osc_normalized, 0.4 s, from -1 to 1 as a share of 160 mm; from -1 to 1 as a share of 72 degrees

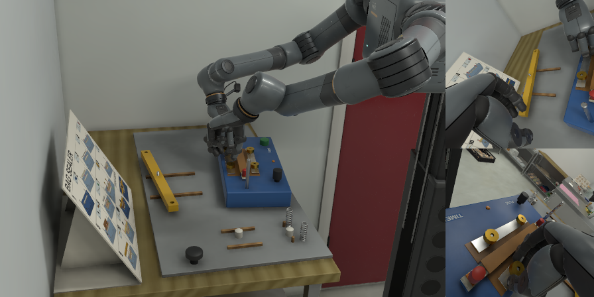R 501 -125 86, 0 0 -100, -37 93 0, 21, tips 17 28 123, 25 65 124, 6 65 124, -13 40 66. L 520 152 208, 0 0 -100, -82 57 0, 28, tips 17 -24 124, 26 -69 124, 6 -69 124, -13 -40 67. Base. Camera 591 1430 840, -4 -90 -44, -100 3 3

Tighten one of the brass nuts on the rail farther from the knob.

[0.002, 0.002, -0.002, 0.000, 0.001, -0.059, 0.71, 0.000, 0.025, -0.005, -0.003, -0.026, -0.004, 0.000, -0.028, -0.005, 0.000, 0.000, 0.000, 0.000, 0.000, 0.000, 0.000, 0.000, 0.000, 0.42, 0.000, 0.000, 0.000, 0.000, 0.000, 0.000, 0.000, 0.000, 0.000, 0.000, 0.000, 0.000, 0.000, 0.000, 0.000]
